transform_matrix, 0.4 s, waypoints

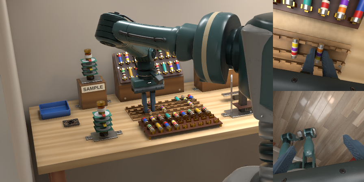R 306 -294 289, 0 0 -100, 0 -100 0, 110. L 325 579 25, 0 -1 -100, -71 71 -1, 17. Base. Camera -1017 -179 648, 81 48 -34, 49 -87 -7
right matrix: 1.000 0.000 0.000 0.306 0.000 -1.000 0.000 -0.294 0.000 0.000 -1.000 0.289; gripper: 0.110
left matrix: -0.708 -0.706 -0.001 0.325 -0.706 0.708 -0.014 0.579 0.010 -0.009 -1.000 0.025; gripper: 0.017
base: 0.000 0.000 0.000

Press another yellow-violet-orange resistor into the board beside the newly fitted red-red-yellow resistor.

left matrix: -0.707 -0.707 0.000 0.325 -0.707 0.707 -0.014 0.579 0.010 -0.010 -1.000 0.020; gripper: 0.000
